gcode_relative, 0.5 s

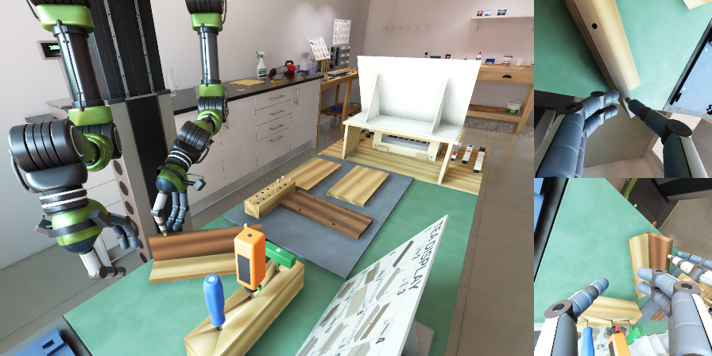R 461 -387 157, -2 40 -92, -60 73 33, 39, tips 0 -29 146, 12 28 147, -12 27 147. L 386 -244 109, 12 -38 -92, 28 -87 40, 13, tips 0 16 144, 12 -14 146, -12 -14 146. Base. Camera 932 -538 534, -55 70 -46, 79 61 -1

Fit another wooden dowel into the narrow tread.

T1 G91 G1 X-0.6 Y0.5 Z0.5 A0.0 B0.0 C0.0 S39.5
T2 G91 G1 X3.6 Y-4.3 Z14.7 A-2.4 B-1.2 C0.1 S15.8
T2 M100 (thumb) 0.0 1.7 1.1
T2 M100 (index) 0.0 -2.9 1.0
T2 M100 (middle) 0.0 -2.9 1.0
